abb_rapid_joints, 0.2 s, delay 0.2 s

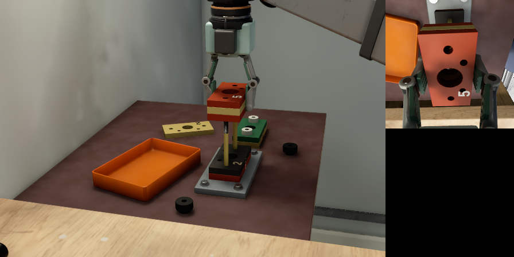R joints 33 104 154 154 0 -104 -124, 676 -408 136, 0 0 -100, -100 -1 0, 53. Torso joints 513. Base. Camera 490 371 399, 29 -89 -36, -95 -30 -3
MoveAbsJ [33.1,103.6,154.3,154.3,0.1,-103.6,-123.9], vmax, fine, tool0;
g_MoveTo 52.8;
Set_torso [513.2];
Set_base [0.0,0.0,0.0];

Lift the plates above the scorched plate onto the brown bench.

MoveAbsJ [32.2,104.2,186.5,186.5,0.2,-104.2,-123.0], vmax, fine, tool0;
g_MoveTo 39.7;
Set_base [0.0,0.1,0.0];
